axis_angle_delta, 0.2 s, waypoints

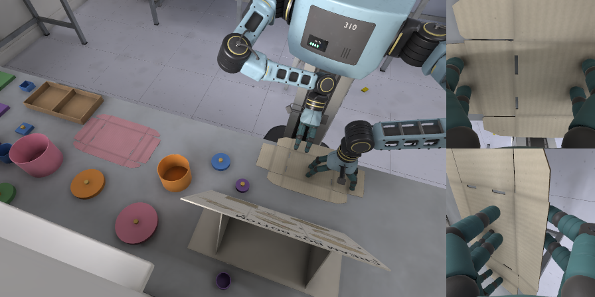R 330 65 19, 56 15 -82, -79 -20 -57, 44, tips 19 -30 131, 19 31 131, -19 31 131, -19 -30 131. L 389 200 10, 0 0 -100, 25 -97 0, 112, tips 19 73 127, 19 -69 128, -19 -69 128, -19 69 128. Base. Camera 930 138 781, -46 -32 -82, -56 83 -1

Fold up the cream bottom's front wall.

right position: 0.8 0.2 2.6; rotation: -0.98 -0.18 -0.08 0.7; gripper: 4.3; thumb: 0.0 -0.1 0.0; index: 0.0 0.0 0.0; middle: 0.0 0.0 0.0; ring: 0.0 0.0 0.0
left position: -0.1 0.1 -0.9; rotation: -0.05 0.07 1.00 0.5; thumb: 0.0 0.1 0.0; index: 0.0 -0.4 -0.1; middle: 0.0 -0.4 -0.1; ring: 0.0 0.4 -0.1
base: 0.0 0.0 0.0
